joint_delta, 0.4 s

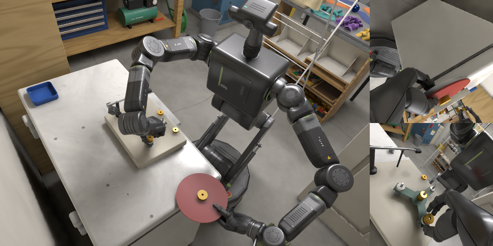R joints 115 7 -119 57 -40 111 34, 491 -89 946, 0 0 -100, -99 -17 0, 27, tips 15 26 124, 24 68 126, 6 68 125, -10 41 66, -21 39 59. L joints 57 63 -66 76 146 -71 81, 491 254 855, 4 -97 24, -1 24 97, 10, tips 15 -35 124, 24 -59 125, 7 -60 125, -10 -43 56, -22 -41 51. Torso joints 221. Base. Camera 914 362 1756, -54 -38 -75, -67 74 10

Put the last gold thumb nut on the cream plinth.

R518610498584616315836501t501500500i500499500m500499500r500500500l500500499 L498501503500506499496490t507455472i494532482m498525486r500500500l501501501
